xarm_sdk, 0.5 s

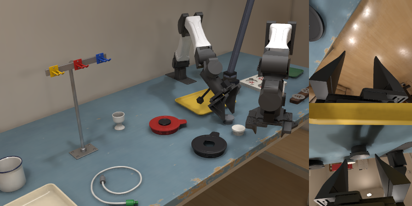R 229 208 835, -18 69 -70, -97 -26 0, 72. L 339 489 920, -2 0 -100, -55 83 1, 75. Camera 1161 1078 1489, -50 -75 -43, -82 58 -5
right.set_servo_cartesian([228.9, 207.9, 834.7, -179.8, 45.4, -74.9])
right.set_gripper_position(816)
left.set_servo_cartesian([339.1, 489.1, 919.9, 179.6, -0.8, -146.3])
left.set_gripper_position(850)

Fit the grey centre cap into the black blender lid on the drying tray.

right.set_servo_cartesian([229.0, 210.5, 832.6, -180.0, 45.6, -74.9])
right.set_gripper_position(792)
left.set_servo_cartesian([339.0, 489.1, 919.8, 179.6, -0.8, -146.3])
